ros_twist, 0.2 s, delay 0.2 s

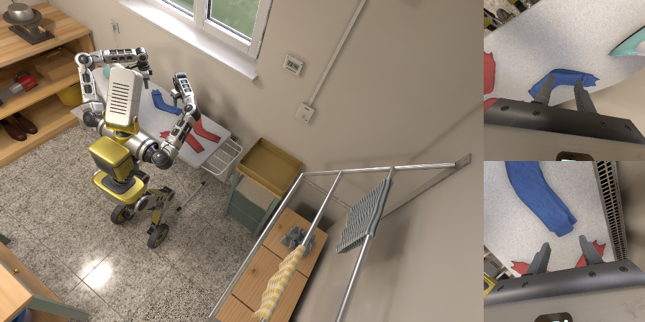R 519 31 976, -1 5 -100, 96 -27 -3, 56. L 449 234 1063, 1 0 -100, 67 74 1, 40. Base. Camera -514 -780 2195, 58 16 -80, 48 -86 18

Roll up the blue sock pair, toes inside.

right_twist: {linear: {x: 0.005, y: 0.008, z: -0.047}, angular: {x: 0.02, y: 0.03, z: -0.66}}
right_gripper: {position: 0.056}
left_twist: {linear: {x: 0.000, y: 0.000, z: 0.000}, angular: {x: 0.00, y: 0.00, z: 0.00}}
left_gripper: {position: 0.040}
cmd_vel: {linear: {x: 0.000, y: 0.000}, angular: {z: 0.00}}
